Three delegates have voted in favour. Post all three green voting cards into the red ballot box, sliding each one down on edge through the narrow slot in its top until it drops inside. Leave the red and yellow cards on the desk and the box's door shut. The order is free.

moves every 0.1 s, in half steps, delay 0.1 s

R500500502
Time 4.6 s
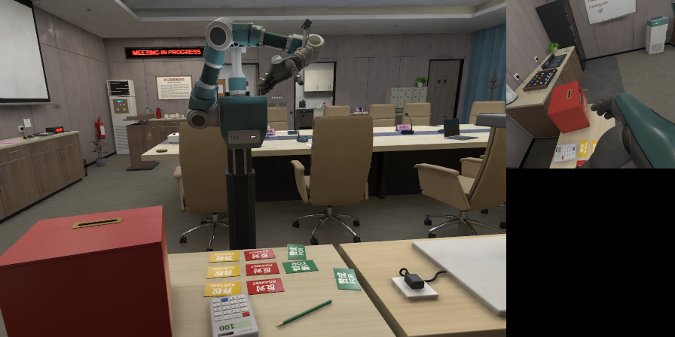C513 R519488480493564424401506514096t515488623i521606624m504606625r487607622l472604602e472443529

R500504502
R500512502e500514500
R500524504e500526500
R500538504e500538500
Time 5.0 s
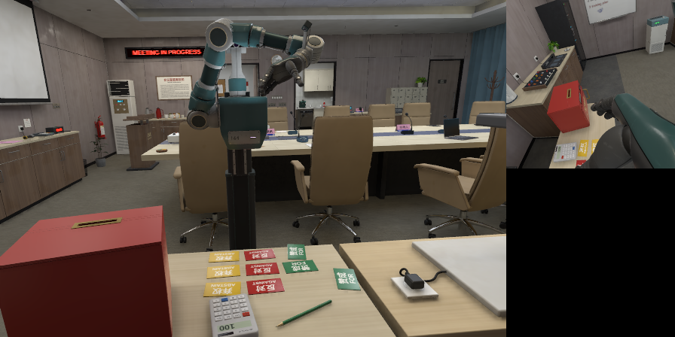C513 R519491480493564424401505514096t515488623i521606624m504606625r487607622l472604602e472446529

R498548504e500542498
R498552502e500546496
R500550502e500546496
R500546502e500544498
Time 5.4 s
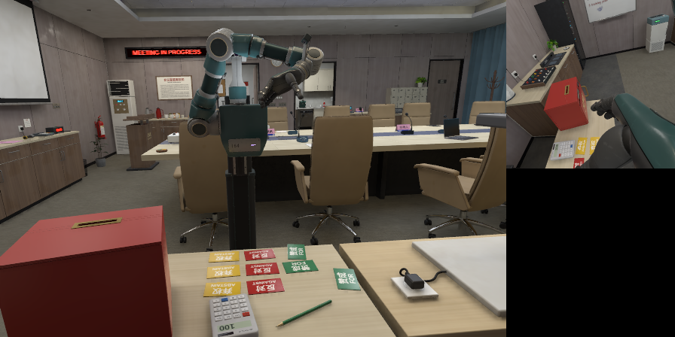C513 R519503480493564424401506514096t515488623i521606624m504606625r487607622l472604602e472454528

R500540502e500544500
R500540502e500544500
R500542502e500544500
R500544504e500544500
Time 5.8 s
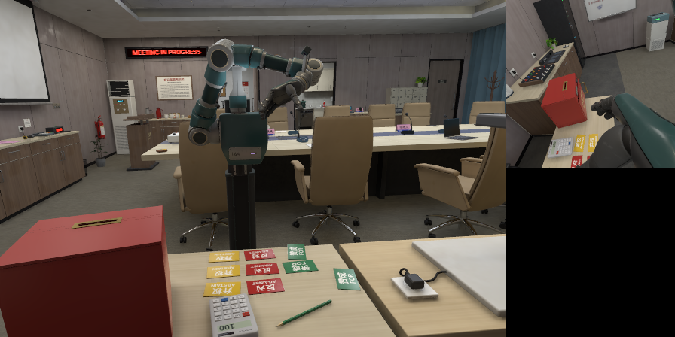C513 R519510480493564424401506514096t515488623i521606624m504606625r487607622l472604602e473463528

R500542504e500544500
R500542502e500544500
R500542502e500544498
R500544502e500544498
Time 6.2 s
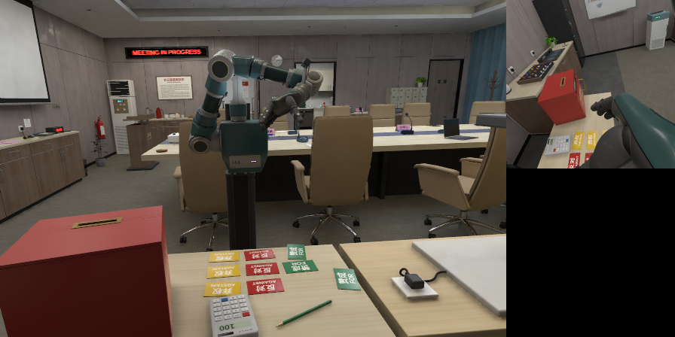C513 R519519480493564424401506514096t515488623i521606624m504606625r487607622l472604602e473472528

R500542502e500544500
R498542502e500544500
R498538504e498544502
R500528504e498540502
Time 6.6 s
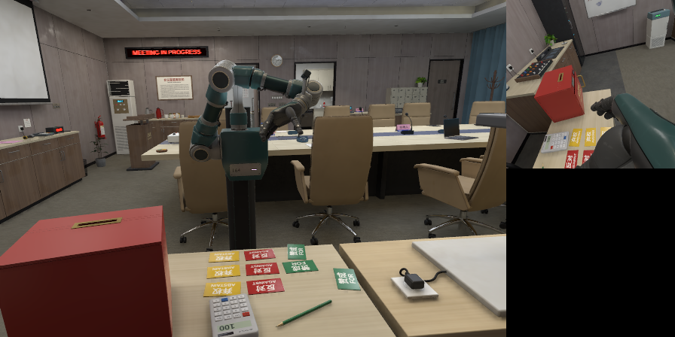C513 R519528480492564424401505514096t515488623i521606624m504606625r487607622l472604602e472481528

R500514502e500524502
hold
hold
hold
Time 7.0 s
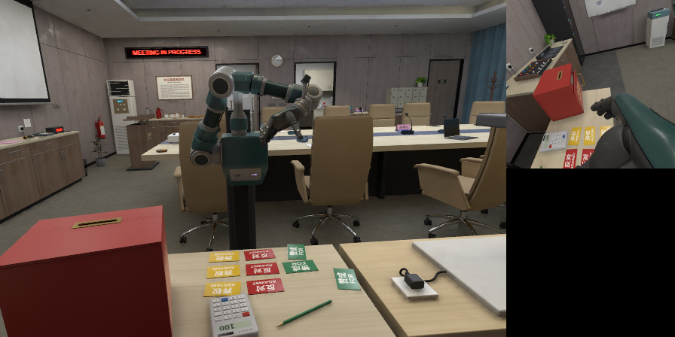C513 R519529480493564424401506514096t515488623i521606624m504606625r487607622l472604602e472484529

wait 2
Ri499500500m500490500r500497501
Ri497500500m500466493r500476499l501488505
Ri495500500m501445471r501442481l504457504
Ri495500500m502451457r502440455l507437481
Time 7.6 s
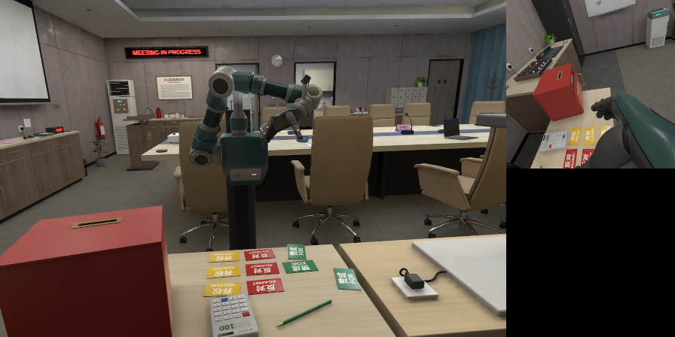C513 R519530480492564424401505514091t515488623i519606624m504583622r487591622l473597606e472484529

Rm502473461r503462449l506450456
Rm501492479r502489467l503478458
Rm501498493l500499477
Rm500499495r500500498l500500494
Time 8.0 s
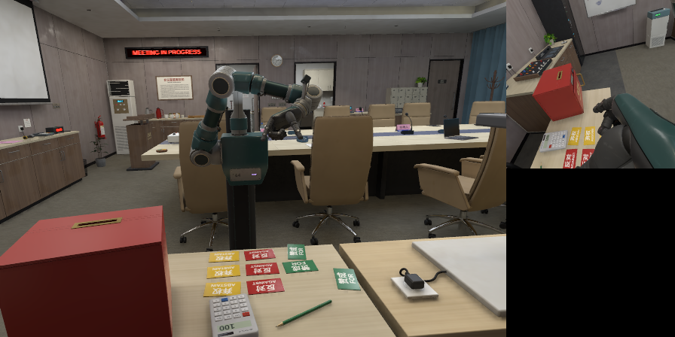C513 R519530480492564424401505514072t515488623i515605624m506544579r490540571l479538566e472484529

R500502502498502498500t500503501i500491502r500500496l500500495
R502518500495506488500t500509502i500486502e495508482
R504536500492512475500t500511501i500484501m500500499e491518461
R506550496489518463500t500511500i500489500e486528441
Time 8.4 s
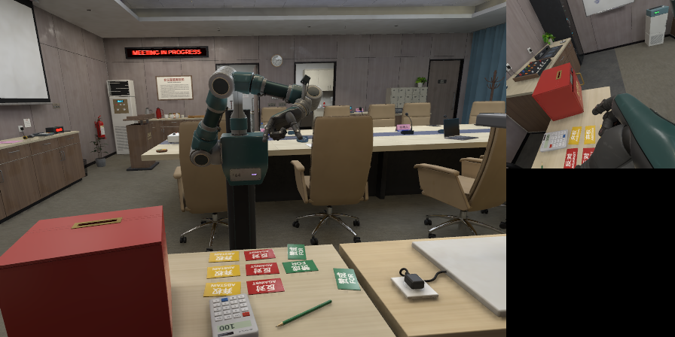C513 R520532480494563423402511517060t515493625i515594626m506543575r490540567l478539560e472486525

R508554497485524455500t500510500i500496500e483536431
R510558497486532447500t500504500i500495500r500500499e481540428
R512562497486538441500t500516500i501483499m500500497r500500498l501501498e479544430
R514558495487544437500t500501500i500499500m500500499r500501500l501500500e478538444
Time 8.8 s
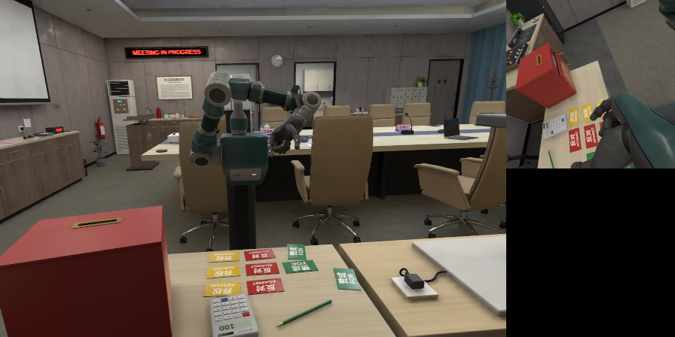C513 R522545478498555417420549534041t515506625i515582625m506543574r490540566l479539559e468493511

R514556495491548437500t500513499i500492499m500500499r500501499l500500499e477534454
R516550495495552437500t500496500i500510500m500500502r500500501l500500501e476540450
R517550493498552440500i500507500l500500501e475540452
R517548491502554444500e474526466
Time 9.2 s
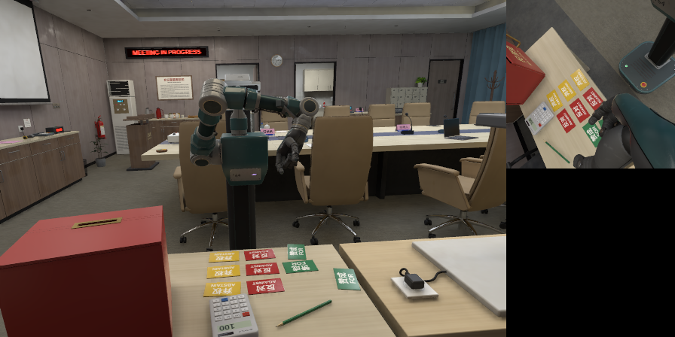C513 R525554477493553415458575551036t515512625i515581625m506543574r490540566l479539559e464501502

R517544491504556446500e474516478
R517540493508560446500e472518478
R515540491514560449500
R515540489518560451500
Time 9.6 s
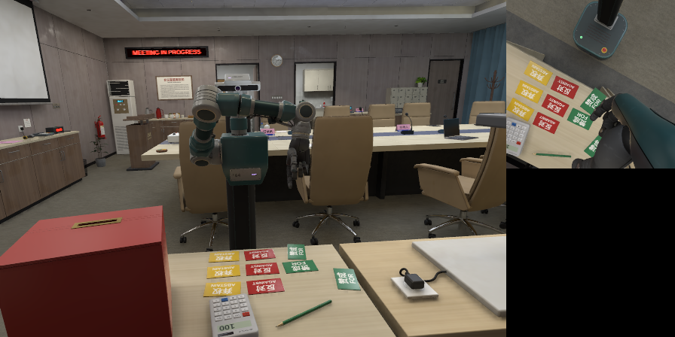C513 R528564475481561423511579560043t515507625i515587625m506543575r490540566l479539560e458505497

R515540487521560453500
R513540489525560456500
R511540489529560458500
R509542489533560462500
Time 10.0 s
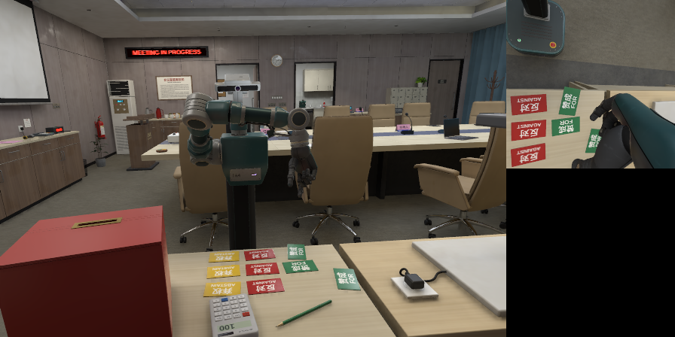C513 R530573473475579444559558556043t515507625i515587625m506543575r490540566l479539560e451512491

R507542488539560465500
R507544488543560467500
R505546488544558469500
R503548490548556471500
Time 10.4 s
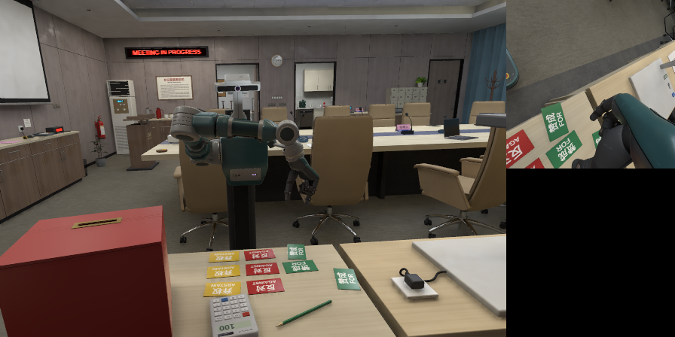C513 R532583472479596479590527535043t515507625i515587625m506543575r490540566l479539560e442523485

R501552490550554474500
R501556488554552478500
R501560488558548480500
R501564490559544482500
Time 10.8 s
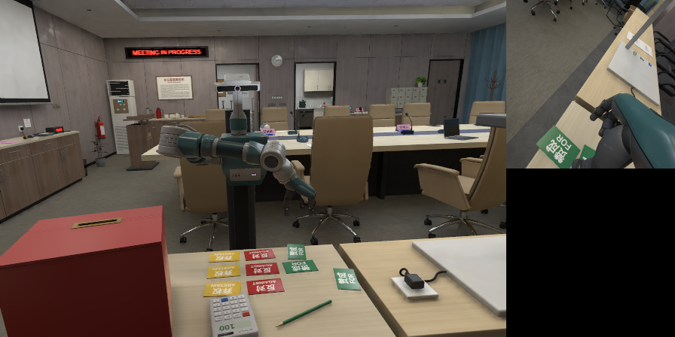C513 R533594471496598521600503504043t515507625i515587625m506543575r490540566l479539560e433538480

R501568492559540486500
R500566494553534490500
R500564496545526491500
R500558498529516494500
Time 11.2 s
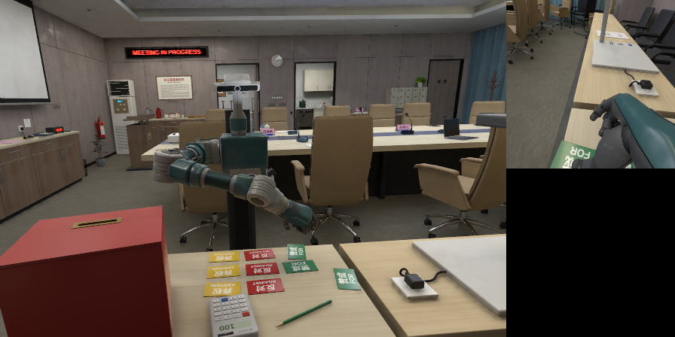C513 R533607470515582556597498477043t515507625i515587625m506543575r490540566l479539560e429557479

R500548500514508497500
R502526502
hold
R502500502500500500500
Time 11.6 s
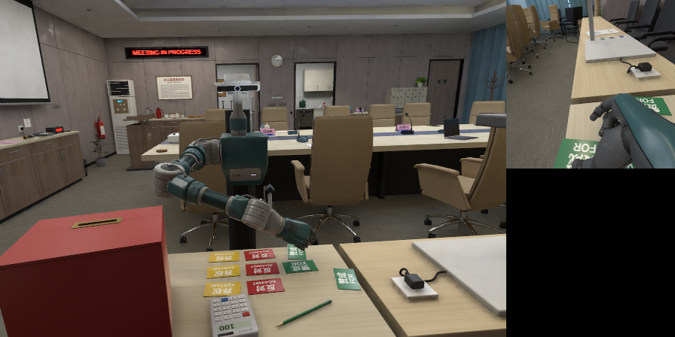C513 R533615470520575563596498472043t515507625i515587625m506543575r490540566l479539560e428562480

hold
R500502500
R490504495
R483512491500500502500
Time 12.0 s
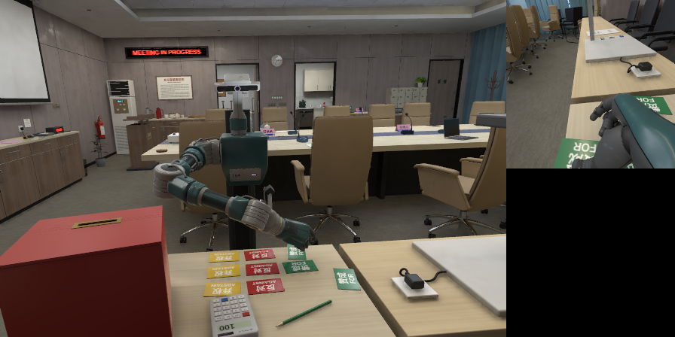C513 R533615470520575563596498472043t515507625i515587625m506543575r490540566l479539560e428563480

R485522491
R492532495
R498534498
R500528500
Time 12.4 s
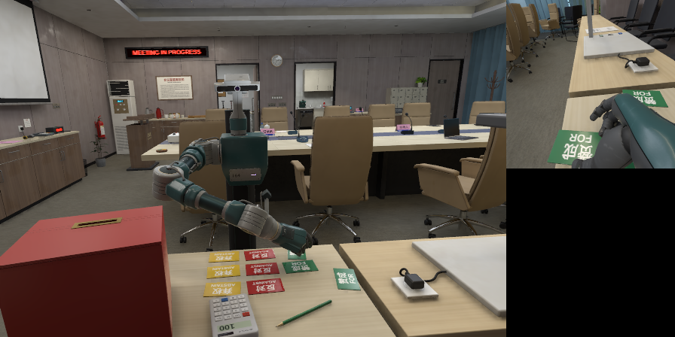C513 R530620468520575563596499471043t515507625i515587625m506543575r490540566l479539560e428566480

R500520502
R502514502
R502508502
hold
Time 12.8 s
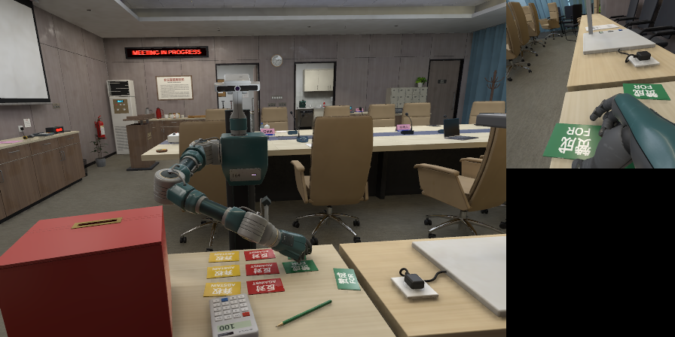C513 R530624468519575563596499471043t515507625i515587625m506543575r490540566l479539560e428568480

hold
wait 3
R502498504
hold
hold
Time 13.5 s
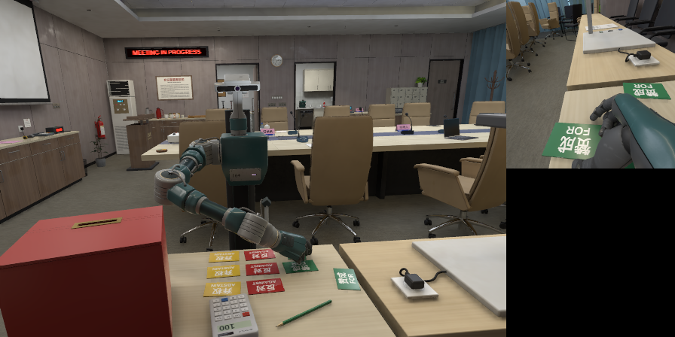C513 R530624469519575563596499472043t515507625i515587625m506543575r490540566l479539560e428568480

hold
R502502500
R502504502
R502504502500498500500
hold
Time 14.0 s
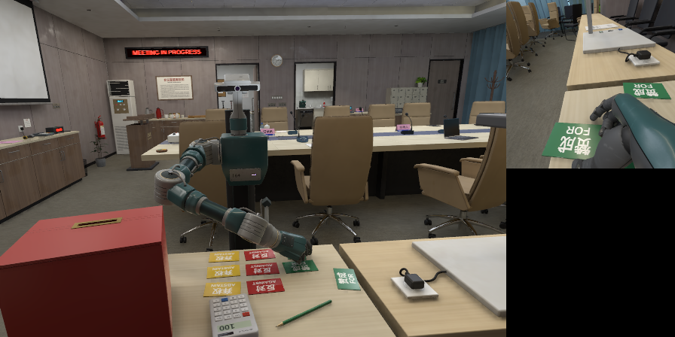C513 R530625469519575563596499472043t515507625i515587625m506543575r490540566l479539560e428568480

R502500502
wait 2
R502502502
R502506502
hold
